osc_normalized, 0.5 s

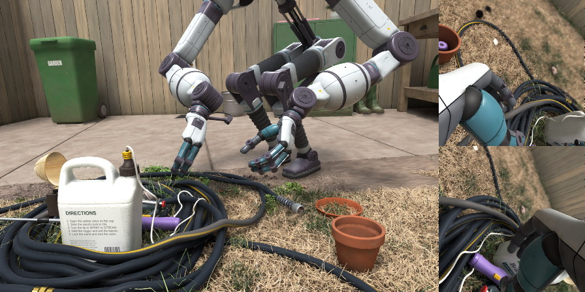R 706 200 206, 39 -26 -88, 60 80 3, 46, tips 21 25 153, 30 91 154, 6 91 155. L 567 367 246, 75 -47 -45, -29 -86 42, 48, tips 21 -23 153, 30 -92 155, 5 -92 154. Camera 1160 1026 494, -57 -79 -23, -80 60 -4

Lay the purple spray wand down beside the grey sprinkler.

[-0.115, -0.060, 0.186, 0.000, 0.000, 0.000, 0.22, 0.000, 0.000, 0.000, 0.000, 0.000, 0.000, 0.000, 0.000, 0.000, 0.000, -0.001, 0.000, 0.000, 0.000, 0.000, 0.19, 0.000, 0.000, 0.000, 0.000, 0.000, 0.000, 0.000, 0.000, 0.000]
